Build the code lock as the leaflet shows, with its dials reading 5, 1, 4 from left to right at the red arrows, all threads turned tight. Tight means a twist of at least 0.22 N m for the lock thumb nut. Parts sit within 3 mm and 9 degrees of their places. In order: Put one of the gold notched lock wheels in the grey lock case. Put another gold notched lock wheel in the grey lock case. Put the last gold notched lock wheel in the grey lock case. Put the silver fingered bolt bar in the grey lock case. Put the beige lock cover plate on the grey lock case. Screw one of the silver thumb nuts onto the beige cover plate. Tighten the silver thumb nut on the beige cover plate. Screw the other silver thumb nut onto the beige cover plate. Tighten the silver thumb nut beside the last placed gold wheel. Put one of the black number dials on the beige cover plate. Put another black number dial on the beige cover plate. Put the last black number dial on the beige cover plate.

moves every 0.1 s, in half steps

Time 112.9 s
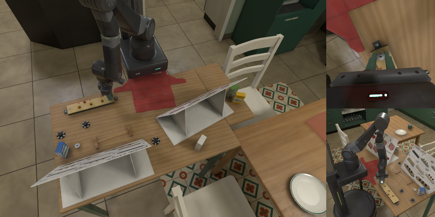C557 R429737419500600500492500400023e446587417

R500498500500616502500
R500498500500614500500
R500498500498612500500
R500498500500614500500
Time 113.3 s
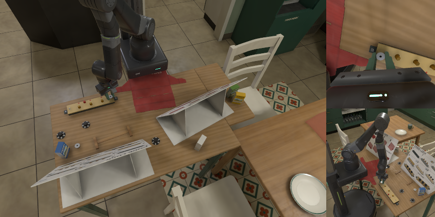C557 R429737419500600500420500440023e446587417

R500498500500614500500
R500498500500612502500
R500498500500612502500
R500498500498614500500
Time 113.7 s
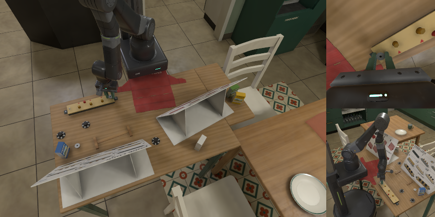C557 R429737419500600501400500509023e446587417

R500498500498614500500
R500498500498614502500
R500496500500612502500
R500496500500612500500
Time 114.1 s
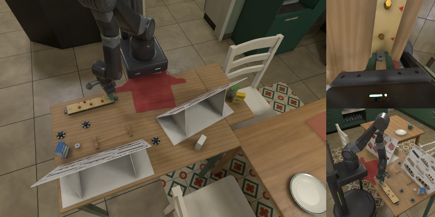C557 R429737419500600501449500586023e446587417

R500496500500614500500
R500496500498614502500
R502496500498612502500
R502496500500612500500
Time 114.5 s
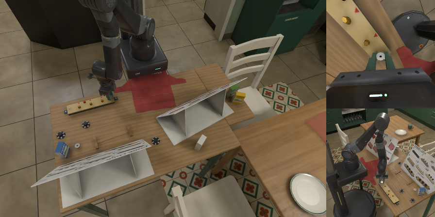C557 R429737419500600500519500598023e446587417

R502496500500614500500
R500496500498614500500
R500496500498612500500
R500496500500612502500
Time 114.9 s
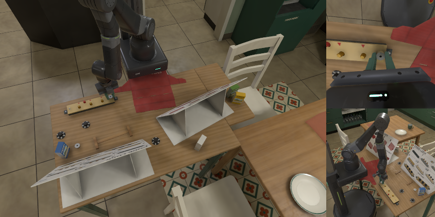C557 R429737419500600500591500542023e446587417

R500496500500614502500
R502496500498606500500
R500496500498566500500
R500496500498524502500
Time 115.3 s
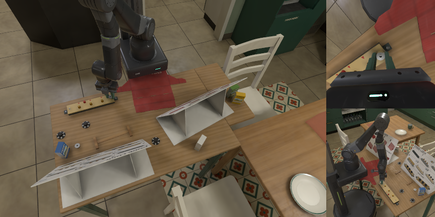C557 R429737419500600500598500483023e446587417

hold
hold
R500496500500500500513
hold
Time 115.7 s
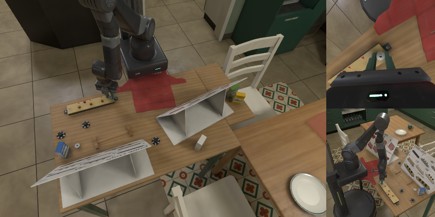C557 R429737419500600501598500482023e446587417

hold
hold
R502500502500490500500
R502500502500454500500
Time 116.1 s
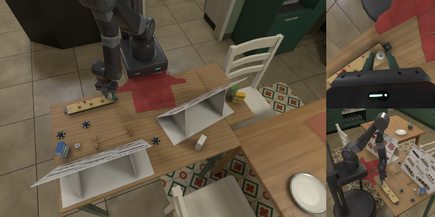C557 R429737418500600501599500488036e446587417

R502498502500414500500
R502498502500394500500
R502500502500390500500
R500500502500390500500
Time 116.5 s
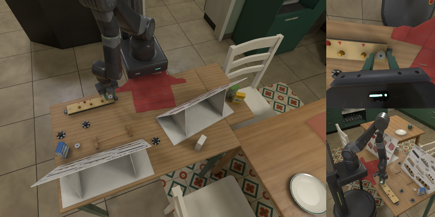C557 R429737418500600501579500561036e446587417

R500498502500392500500
R500498502500392500500
R502498502500390500500
R502500502500390500500
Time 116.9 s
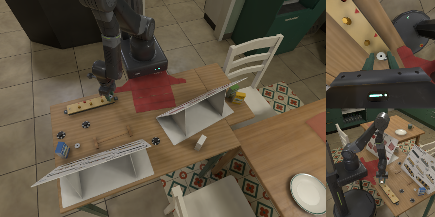C557 R429737418499600500511500599036e447587417

R502500502500392500500
R500500502500392500500
R500498502500390500500
R500498502500390500500
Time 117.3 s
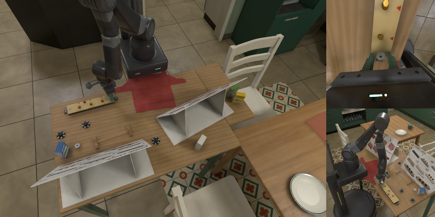C557 R429737418500600500444500583036e446587417

R502498502500390500500
R502498502502390500500
R502498502502390500500
R500500502500392500500
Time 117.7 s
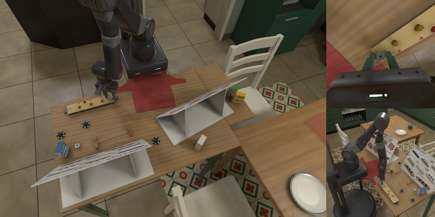C557 R429737418500600501401500516036e446587417

R500500502500392500500
R500500502500390500500
R502498502500390500500
R502498502500390500500
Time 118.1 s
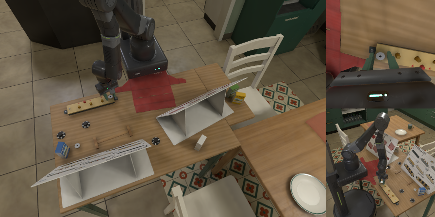C557 R429737418500600500427500432036e446587417

R502498502500396500500
R500502502500420500500
R500504502500448500500
R500502502500474500500
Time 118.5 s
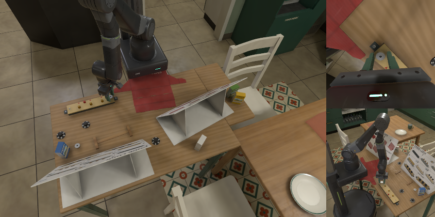C557 R429737419500600501468500405036e446588416

hold
hold
R502500502498500500494
hold
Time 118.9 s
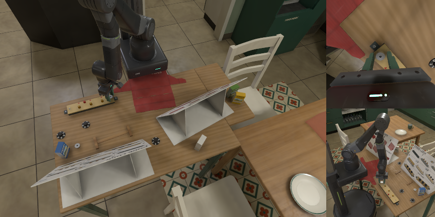C557 R429737419500600500472500404036e446588416

R502498502500500500500
hold
hold
R500500502500500500494
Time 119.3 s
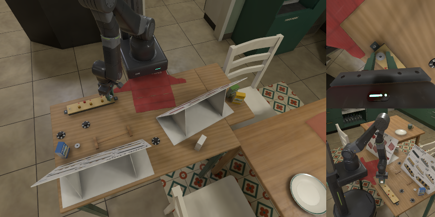C557 R429737419500600500472500404025e446588416

hold
R500500500500500500494
hold
R500500500500500500494
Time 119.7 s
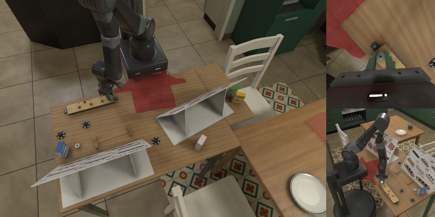C557 R429737419500600500472500404024e446588416

R500500500500508500500
R500500500500542502500
R500500500500580502500
R500500500498598500500
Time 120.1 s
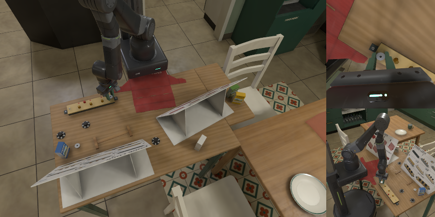C557 R429737419500600501437500422024e446588416

R500498500498600500500
R500498500500600500500
R500498500500602500500
R500498500500602500500
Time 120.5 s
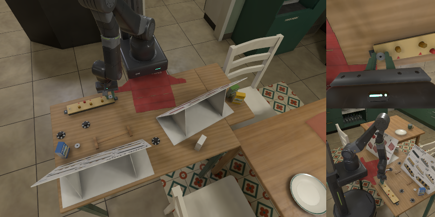C557 R429737419500600500401500485023e446588416

R500498500500602502500
R500498500500602502500
R500498500498602500500
R500498500498600500500
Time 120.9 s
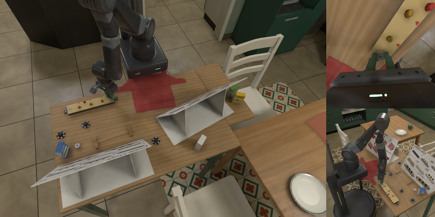C557 R429737419500600500418500557024e446588416

R500498500500600500500
R500498500500602500500
R500498500500602502500
R500498500500600502500
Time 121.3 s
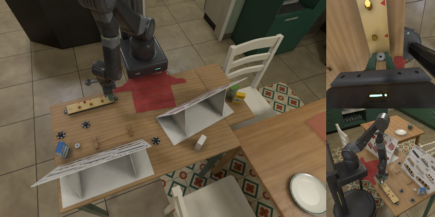C557 R429737419500600501470500595024e446588416

R500498500498600502500
R500498500498602502500
R500498500500596500500
R500498500500562500500
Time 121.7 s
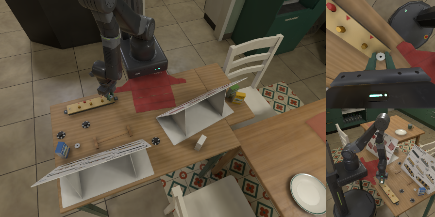C557 R429737419500600501545499589024e446588416

hold
R502498500498506500500
hold
hold
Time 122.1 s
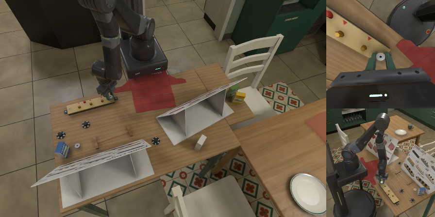C557 R429737419500600501549499587024e446588416

R502498500500500500512
hold
hold
hold
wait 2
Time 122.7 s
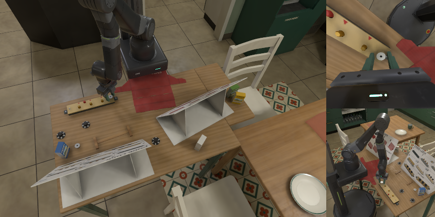C557 R429737418500600501549499587036e446588416

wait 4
R503500504
hold
hold
hold
R500480502
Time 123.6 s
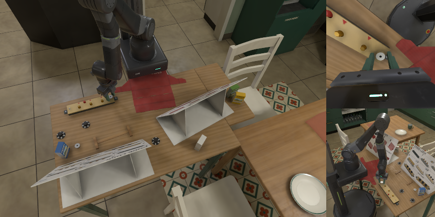C557 R429737419500600501549499587036e446588416

R500462498498496500500
R493454483498474500500
R486456466500448500506
R482468455500432500500
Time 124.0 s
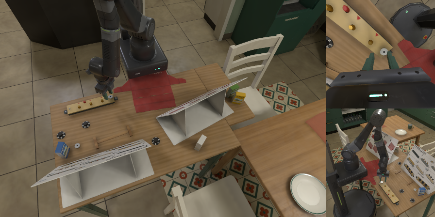C557 R428730416500600500537500593036e449581424

R481480449500424500500
R478488447500422502500
R478490447500422502500
R479492449500422500500
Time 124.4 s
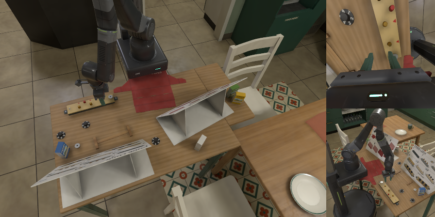C557 R423726404500600500476500597042e449580424

R479492449500422500500
R479490449500422500500
R479490449500422500500
R479490449500422500500
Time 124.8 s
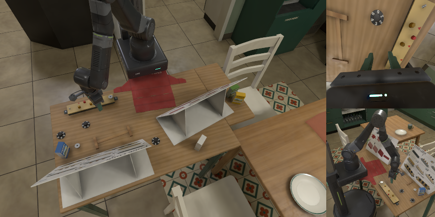C557 R418724392500600500426500568042e448583422

R479492449500422500500
R479490449500422500500
R479490449500422500500
R479490449498422500500
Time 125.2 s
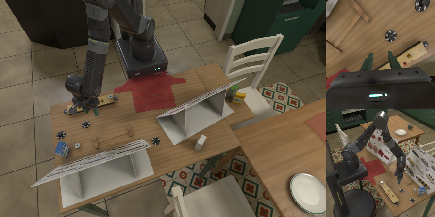C557 R413722381500600501401500516042e446586419

R481490449498422500500
R479490449500422500500
R479490449500422500500
R479490449500422500500
